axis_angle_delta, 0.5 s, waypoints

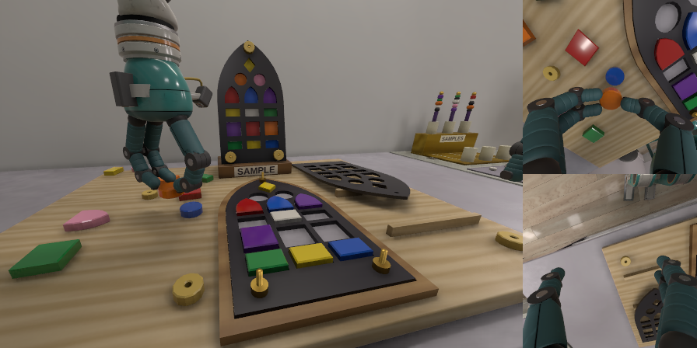R 374 -299 931, 0 0 -100, 0 100 0, 126, tips 0 -75 146, 12 74 147, -12 74 147. L 428 138 883, -1 0 -100, -48 -87 0, 23, tips 0 22 130, 12 -17 131, -12 -17 131. Base. Camera 192 6 982, 95 5 -31, 6 -100 0

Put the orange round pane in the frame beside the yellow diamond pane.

right position: 0.0 0.0 0.0
left position: 5.3 -10.0 -0.3; rotation: -0.01 -0.01 1.00 26.7; gripper: 0.8; thumb: 0.0 -0.9 -0.4; index: 0.0 0.6 -0.3; middle: 0.0 0.8 -0.4
base: 0.0 0.0 0.0
